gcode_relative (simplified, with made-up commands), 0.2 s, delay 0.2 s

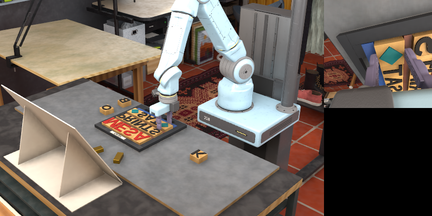R 448 -21 47, 0 0 -100, 100 0 0, 43. Base. Camera 1498 1022 855, -62 -64 -45, -71 70 -1

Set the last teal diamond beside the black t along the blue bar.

G91 G1 X-0.7 Y0.3 Z-0.4 A0.0 B0.0 C0.0 S52.8
